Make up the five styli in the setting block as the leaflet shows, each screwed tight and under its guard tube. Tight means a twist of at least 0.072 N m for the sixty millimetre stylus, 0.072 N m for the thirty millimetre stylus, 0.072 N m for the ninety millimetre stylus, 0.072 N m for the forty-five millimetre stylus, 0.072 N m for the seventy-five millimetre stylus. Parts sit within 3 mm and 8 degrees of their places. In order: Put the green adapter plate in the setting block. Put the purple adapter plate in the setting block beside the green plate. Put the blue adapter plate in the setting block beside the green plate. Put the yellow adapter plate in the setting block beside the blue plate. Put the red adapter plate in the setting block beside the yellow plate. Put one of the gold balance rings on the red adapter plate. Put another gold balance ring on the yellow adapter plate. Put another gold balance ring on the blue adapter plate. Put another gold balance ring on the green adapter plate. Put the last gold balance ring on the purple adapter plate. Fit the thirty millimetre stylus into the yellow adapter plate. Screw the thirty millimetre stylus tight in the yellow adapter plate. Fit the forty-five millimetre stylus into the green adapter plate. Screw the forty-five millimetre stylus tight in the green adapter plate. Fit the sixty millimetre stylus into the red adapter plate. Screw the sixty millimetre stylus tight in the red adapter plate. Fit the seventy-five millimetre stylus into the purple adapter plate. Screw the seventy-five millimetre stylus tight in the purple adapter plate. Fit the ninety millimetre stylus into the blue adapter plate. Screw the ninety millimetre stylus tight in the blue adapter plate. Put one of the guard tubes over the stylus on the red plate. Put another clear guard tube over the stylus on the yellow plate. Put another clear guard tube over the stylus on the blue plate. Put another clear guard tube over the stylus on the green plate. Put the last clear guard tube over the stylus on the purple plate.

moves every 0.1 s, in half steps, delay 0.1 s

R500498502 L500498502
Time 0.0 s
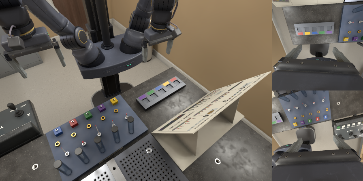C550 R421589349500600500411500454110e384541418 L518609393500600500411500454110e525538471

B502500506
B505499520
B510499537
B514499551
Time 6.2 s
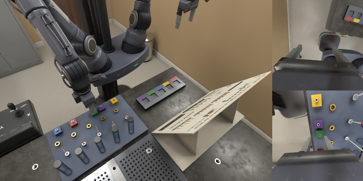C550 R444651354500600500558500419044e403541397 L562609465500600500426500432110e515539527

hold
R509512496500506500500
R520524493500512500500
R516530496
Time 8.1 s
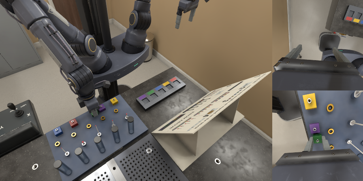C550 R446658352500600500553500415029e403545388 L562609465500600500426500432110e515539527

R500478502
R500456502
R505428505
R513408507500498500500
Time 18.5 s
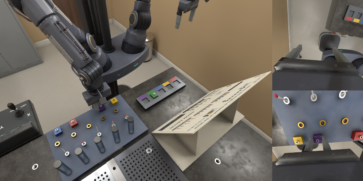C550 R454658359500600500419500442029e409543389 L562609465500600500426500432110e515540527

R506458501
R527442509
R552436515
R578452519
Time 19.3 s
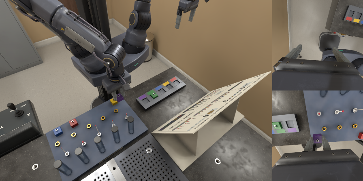C550 R482644365499600500419500442029e418545382 L562609465500600500426500432110e515540527

R603510524e577530449
R597514524e578532458
R587518522e577532465
R558524514
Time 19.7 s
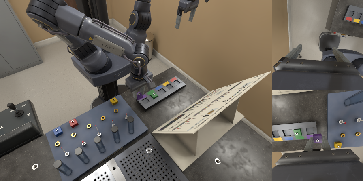C550 R503648369499600500419500442029e435552372 L562609465500600500426500432110e515540527

R531526508
R512516503
R502506500
R498502501
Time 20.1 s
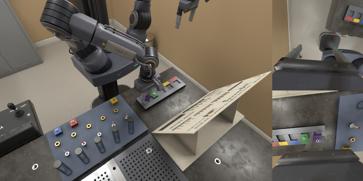C550 R508652370500600500419500442029e440555370 L562609465500600500426500432110e515540527

hold
hold
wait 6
R498512501
R498524501
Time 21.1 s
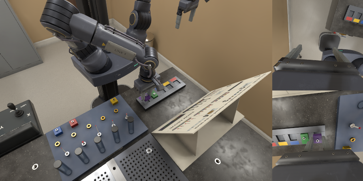C550 R508652370500600500419500442029e440555370 L562609465500600500426500432110e515539527

R498526501
R498518500
R498514500
R498512501
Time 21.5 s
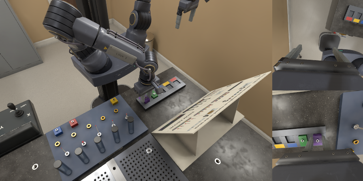C550 R508657370500600500419500442029e442557369 L562609465500600500426500432110e515539527

R498508501
hold
hold
R498500501500500500510
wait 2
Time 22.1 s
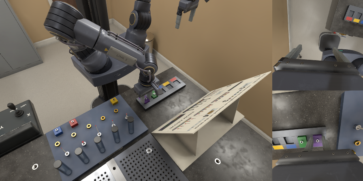C550 R508659370500600500419500442029e442557369 L562609465500600500426500432110e515539527

hold
hold
hold
R500488500
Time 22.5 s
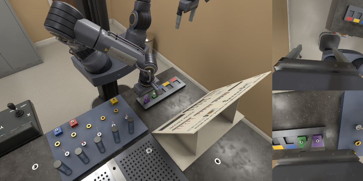C550 R508659371500600500419500442039e442557369 L562609465500600500426500432110e515540527

R500466500
R488440497498500500505
R470420488
R444426478
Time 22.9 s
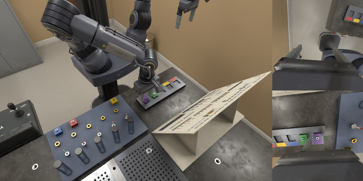C550 R506650370500600499419500442040e436552373 L562609465500600500426500432110e515540527

R420448466e419472529
R405478460502500500500
R398494456
R398502456
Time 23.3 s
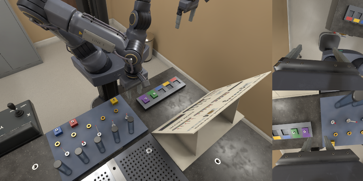C550 R488640362500600500419500442044e418546381 L562609465500600500426500432110e515539527

R398506456
R396508456
R396506456
R398506456
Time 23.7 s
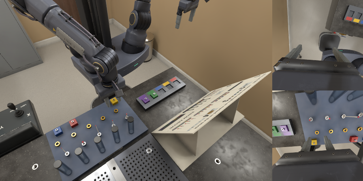C550 R465642352500600500419501442044e409542390 L562609465500600500426500432110e515539527

R398506456
R394506455
R396506456
R400506457
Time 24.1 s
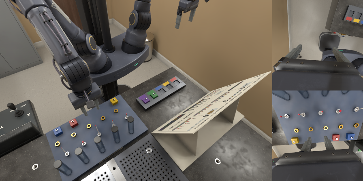C550 R443644342501600500419501442044e405541396 L562609465500600500426500432110e515539527

R398508456
R401512457
R401516457
R422520466
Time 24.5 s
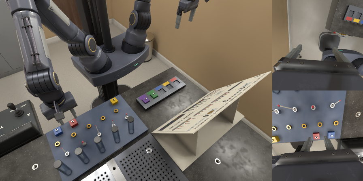C550 R421646332501600500419501442044e403543393 L562609465500600500426500432110e515539527

R451526482e482516479
R477522492
R492512498
L500500502
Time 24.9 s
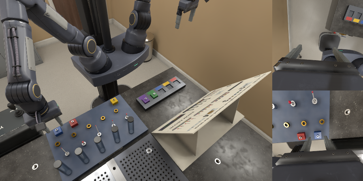C550 R411651328500600500419501442044e400545390 L562609465500600500426500432110e515539527

hold
hold
hold
R501514502
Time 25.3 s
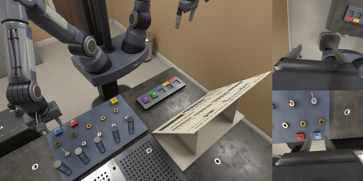C550 R411651328500600500419500442044e400545390 L562609465500600500426500432110e515539527

R501530502
R500534502
R500526500
R500514502
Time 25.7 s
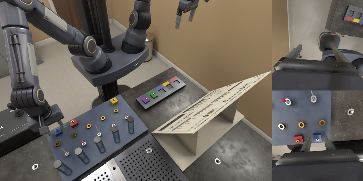C550 R411658328500600500419500442044e400548386 L562609465500600500426500432110e515539527

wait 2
R500498502500500500460
R500500502500500500460
R500500502500500500460
hold
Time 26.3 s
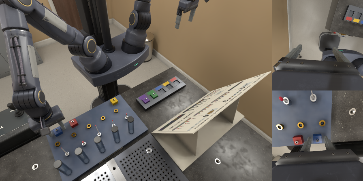C550 R411658328500600500419500442042e399548386 L562609465500600500426500432110e515539527

R500498502500500500460
R500498502500500500470
R502494500
R503476503
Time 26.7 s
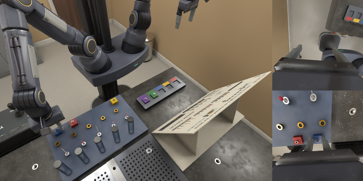C550 R411658328500600500419500442029e400548386 L562609465500600500426500432110e515539527

R509456506
R533444518
R562442532
R582458543
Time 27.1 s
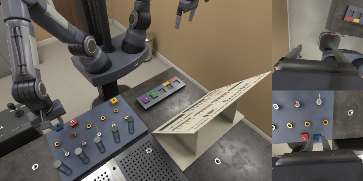C550 R419647332500600500419500442029e403543393 L562609465500600500426500432110e515539527

R593476550
R597490551
R599496549
R601498550
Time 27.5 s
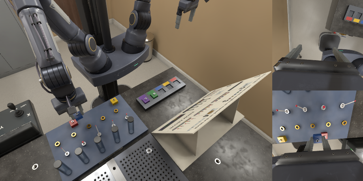C550 R440644342500600500419500442029e405541396 L562609465500600500426500432110e515539527

R597498551
R597498551
R597498549
R597500549e523516458
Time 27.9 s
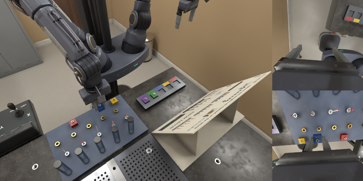C550 R462644353499600500419500442029e409542391 L562609465500600500426500432110e515539527

R597498551
R597498551
R599498551
R601498552
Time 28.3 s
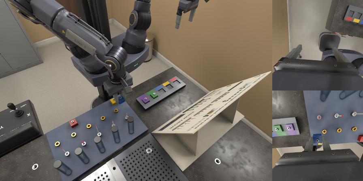C550 R483644364499600500419500442029e418546381 L562609465500600500426500432110e515540527

R601498552
R599498551
R597498549e580526475
R597500549e585528480
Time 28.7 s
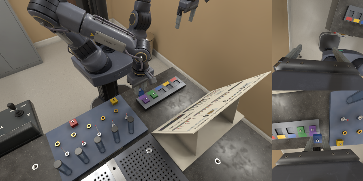C550 R506644374499600500419500442029e436551374 L562609465500600500426500432110e515540527

R597502551e589528489
R593512548e591530498
R582522543e584532502
R555530528e560528500
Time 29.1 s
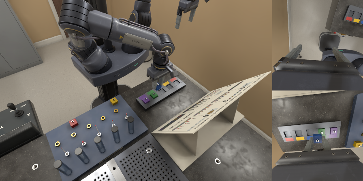C550 R526647384499600500418500442029e455558373 L562609465500600500426500432110e515540527

R525532515
R505522503
hold
R498500501
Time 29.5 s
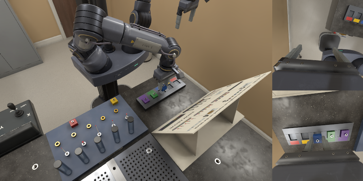C550 R530652386500600500419500442029e460560373 L562609465500600500426500432110e515540527

hold
hold
R498500500
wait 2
R498510501
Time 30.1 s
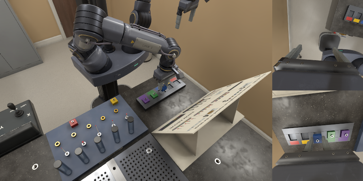C550 R530652386500600500419500442029e460560373 L562609465500600500426500432110e515540527

R496524501
R496524501
R498518501
R498514501
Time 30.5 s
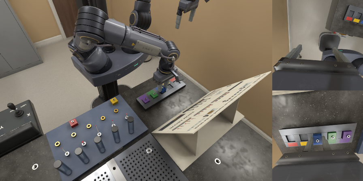C550 R530656386500600500419500442029e462562372 L562609465500600500426500432110e515539527

R498512500
R498508501
hold
hold
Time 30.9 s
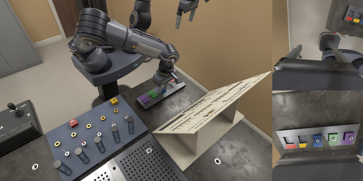C550 R530659386500600500419500442029e462563372 L562609465500600500426500432110e515539527

R498500501500500500510
hold
hold
hold
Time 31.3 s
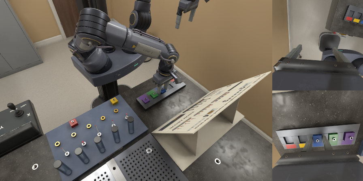C550 R530659386500600500419500442039e462563372 L562609465500600500426500432110e515540527

R498486500
R498466500
R490442498500500500505
R477420494e457468508
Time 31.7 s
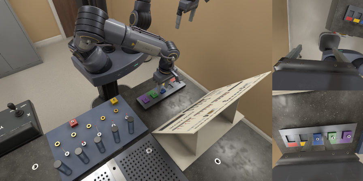C550 R529652386500600500419500442044e459560373 L562609465500600500426500432110e515540527

R454420487e435464506
R425444479e416460508
R401470474e405462509
R396494472e408470512
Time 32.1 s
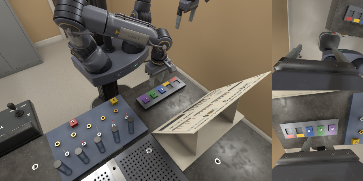C550 R514639382500600500419500442044e442551375 L562609465500600500426500432110e515540527

R396508472e411474517
R392514469e413476526
R394516470e420476534
R394516472e426478541
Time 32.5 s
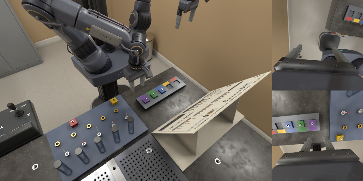C550 R491642375500600500419500442044e423546381 L562609465500600500426500432110e515540527

R398520473
R403524474
R423526479
R451528488
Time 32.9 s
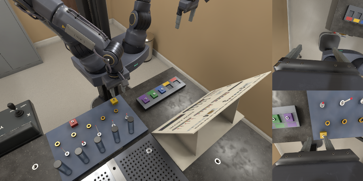C550 R471648370500600500419500442044e412542390 L562609465500600500426500432110e515540527

R477524494
R492514498
hold
R500500502
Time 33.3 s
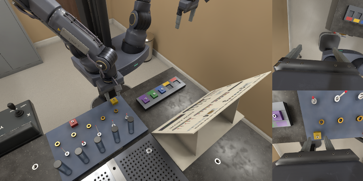C550 R468651369500600500419500442044e412543389 L562609465500600500426500432110e515540527

hold
R498500501
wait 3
R500514502
R500528502
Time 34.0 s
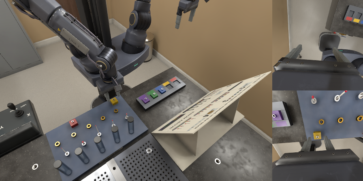C550 R468652369500600500419500442044e412543388 L562609465500600500426500432110e515540527

R500532502
R500526502
R500514502
hold
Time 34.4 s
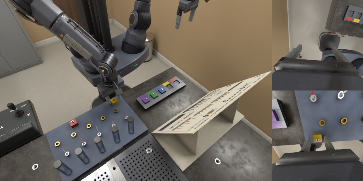C550 R468658369500600500419500442044e414545384 L562609465500600500426500432110e515540527

hold
R498498500498500500460
R500500500498500500460
R500500502500500500460
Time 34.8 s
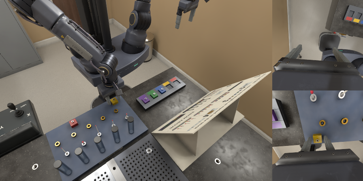C550 R468658369500600500419500442044e414545384 L562609465500600500426500432110e515540527

hold
hold
R498498500500500500470
R500496500
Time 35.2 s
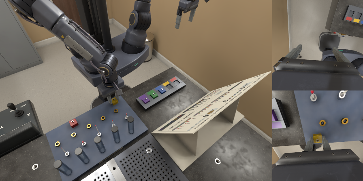C550 R468658369500600500419500442029e414545383 L562609465500600500426500432110e515540527

R503482503
R513466507
R537458515
R564460524
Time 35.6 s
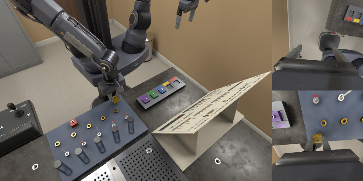C550 R472652370500600500419500442029e414544386 L562609465500600500426500432110e515540527

R585470531
R592482535e556520458
R593488533
R595490534
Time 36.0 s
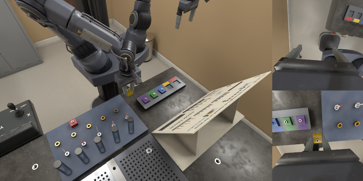C550 R492648377499600500419499442029e426547378 L562609465500600500426500432110e515540527

R592492535
R592492535
R593492533
R595492534
